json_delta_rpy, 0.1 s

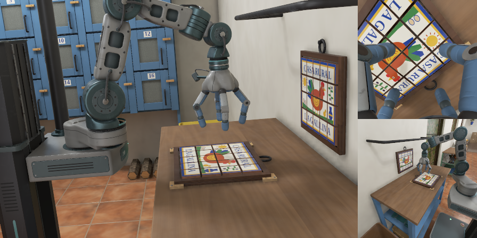R 494 -55 941, 1 0 -100, 100 0 1, 100, tips 0 -60 157, 59 0 158, 0 60 157, -59 0 157. Base. Camera 347 -1222 1224, 1 97 -22, 100 -3 -8

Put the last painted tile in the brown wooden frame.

{"arm": {"position": {"x": -24.6, "y": -1.2, "z": 12.5}}}
